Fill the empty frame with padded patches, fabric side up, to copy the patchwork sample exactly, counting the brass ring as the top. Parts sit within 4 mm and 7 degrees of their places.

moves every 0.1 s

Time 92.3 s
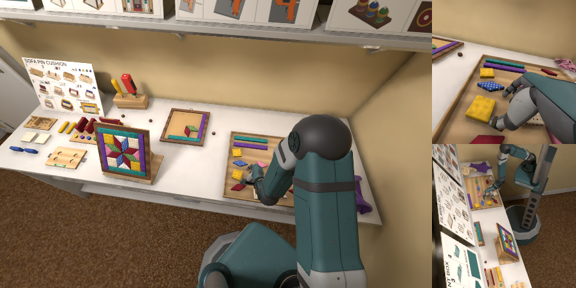C558 R535697331459588522548500587035t515512624i515581626m507543574e545564293 E546558

R495482499500498500500
R491481500500497499500
R485487500499494498500
R480496500499493498500
R482503500499494498500
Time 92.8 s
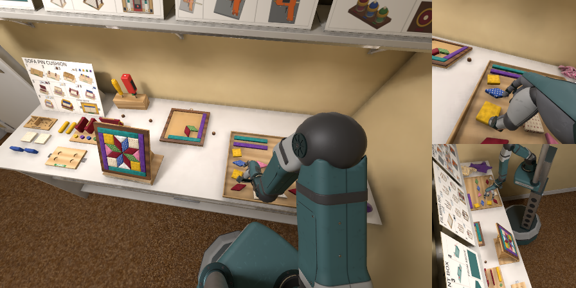C558 R529690331459590518541500591035t516512624i515581626m507543574e542557287 E546558

R487506501499495499500
R493505500
R497502499500499500500
hold
hold
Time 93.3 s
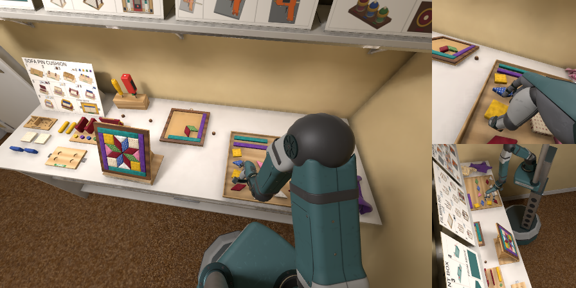C558 R525692331460590516537500593035t516512624i515581626m507543574e540558288 E546558

R500506500
R500512500
R500514500
R500512500
R500507499
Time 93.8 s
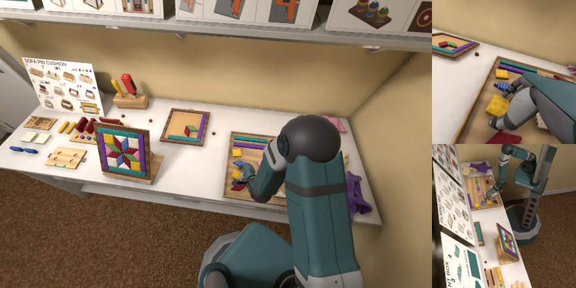C558 R525698331460590516537500593035t516512624i515581626m507543574e539563292 E546558

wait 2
Rt499505500i500495500
hold
Rt500505500i500495500
Rt500504500i500494500
Rt500501500i500498500
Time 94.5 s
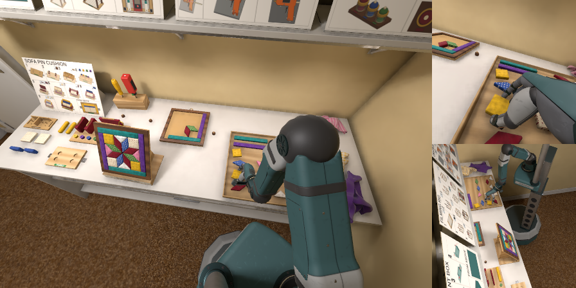C558 R525698331460590516537500593028t515516624i515576626m507543574e539564292 E546558

Rt501504499i501495499m500500499
Rt501506499i501494499m500500497
Rt501508499i501492499
Rt500508499m500500497
Rm500500497
Rm500500497
R500499500
R500492500t500507499m500500497
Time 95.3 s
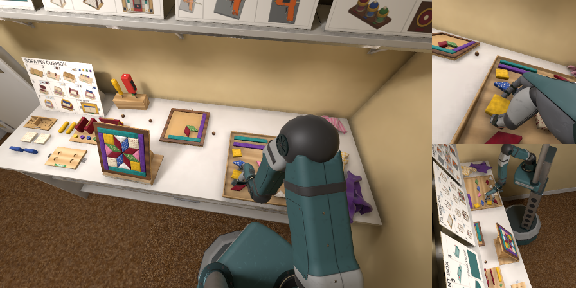C558 R525698331460590516537500593027t515517624i515575626m507543568e539563292 E546558

R500484501
R497476504
R491473509500499500500m500501498
R480477521500496500500
R470483531500495501500
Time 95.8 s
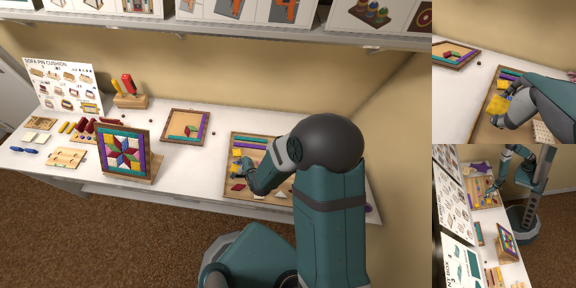C558 R521686336459590515535500594028t515517624i515575626m507544565e538554284 E546558

R464490537500494501500
R462496540500494501500
R462499540501495501500
R461499540501495501500
R461499540501495501500
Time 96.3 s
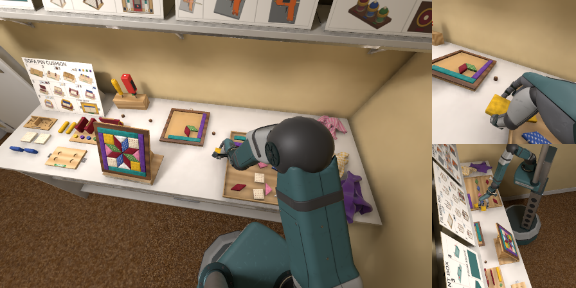C558 R503684355457589511526500597028t515517624i515575626m507544564e530558286 E546558

R461500540500496501500
R462500540500496501500
R462500540501496501500
R464501538501497501500
R467502536501497501500
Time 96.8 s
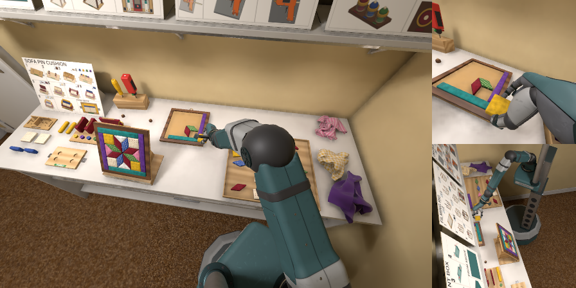C558 R480684379455589508518501598028t515517624i515575626m507544564e522571292 E546558

R472505531
R476509526501498501500
R482514520
R488517513
R494516507
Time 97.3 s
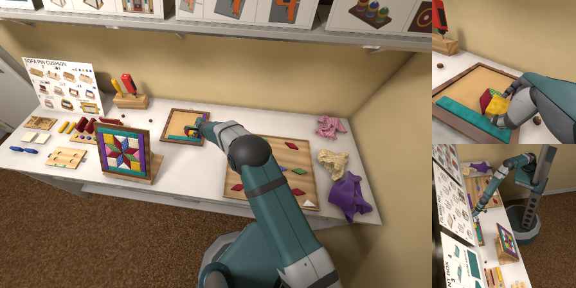C558 R468689391454589506515500599028t515517624i515575626m507544564e517587297 E546558

R499512503
R501507500
R501502500
hold
hold
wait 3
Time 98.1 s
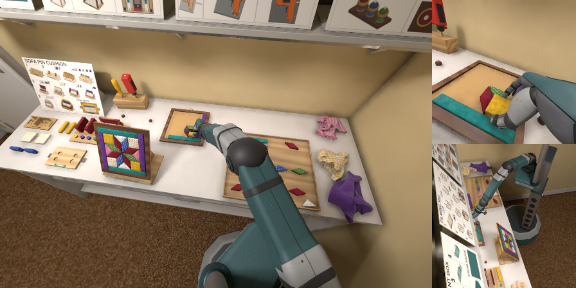C558 R468693392454588507515500599028t515517624i515575626m507544564e517590298 E546558

R500501499500501501500
hold
hold
Rt501507500i500493499
hold
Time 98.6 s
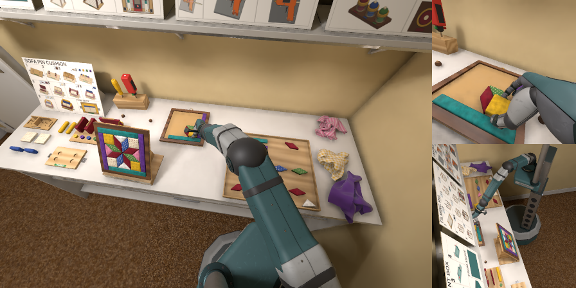C558 R467693392453588507516500599028t515517624i515575626m507544564e517590298 E546558

hold
Rt501504500i501497500
Rt500500499i501500500
Rt499498500i500502500
Rt500496500i500504500
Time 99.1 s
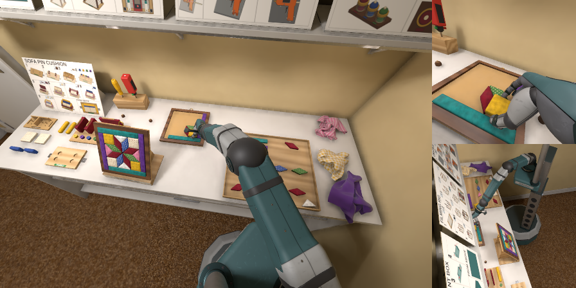C558 R467693392453588507516500599030t515516624i515577626m507544564e517590298 E546558

Rt500496500i500504500
Rt500498500m500499502
Ri500502500m500499506
Rm500500506
Rm500500506
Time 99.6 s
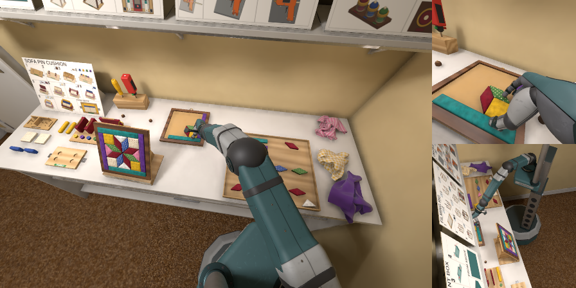C558 R467693392453588507516500599035t515512625i515581626m507543569e517590298 E546558

Rm500500504
hold
Rm500500502
hold
R501496499t500499500i500501500
R503489498
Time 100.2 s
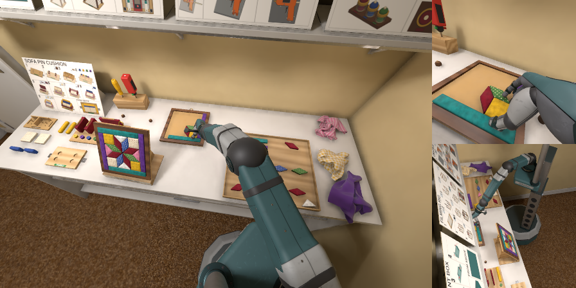C558 R468692392453588507516500599035t515512625i515581626m507543574e517590298 E546558

R508483494
R516481488500500499500
R525484481499500498500
R533489474499500497500
R538494470499500496500
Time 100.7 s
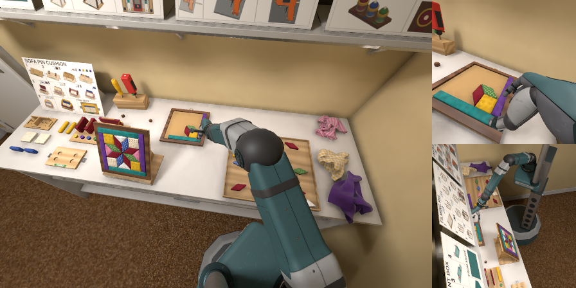C558 R478684384456589508517500599036t515512625i515582626m507543574e521575294 E546558

R541497468499501496500
R543499467498501495500
R544500466498501495500
R543500466499501495500
R543500467499502496500
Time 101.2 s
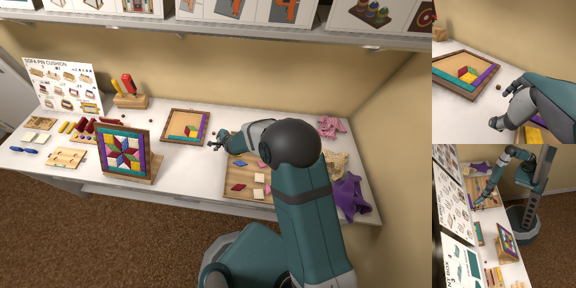C558 R501684366463593508519499598036t515512625i515582626m507543574e531561289 E546558

R544501466498502496500
R544501467498502495500
R544500467498503495500
R545500467498503496500
R545500467499504495500
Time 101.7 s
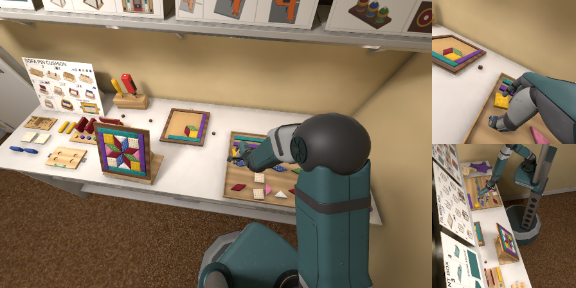C558 R525684347471596507524500597036t515512625i515582626m507543574e541552283 E546558

R544500467499504495500
R542502469498504496500
R539504471498505496500
R534507475498504497500
R528510480499504497500
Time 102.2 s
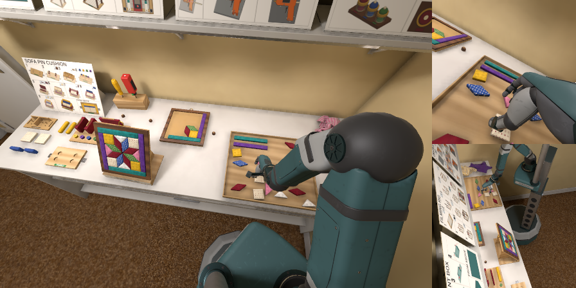C558 R546685331479597507532500595036t515512625i515582626m507543574e551549280 E546558

R521513485499503498500
R514516491
R508514496500501499500
hold
hold
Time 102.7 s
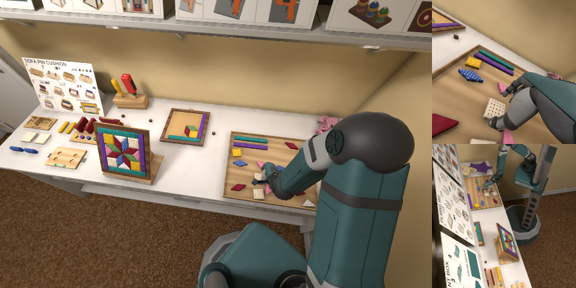C558 R552692326481598507535500594036t515512625i515582626m507543574e555553284 E546558

R501500499
hold
R500503500
R499509500
R499513500
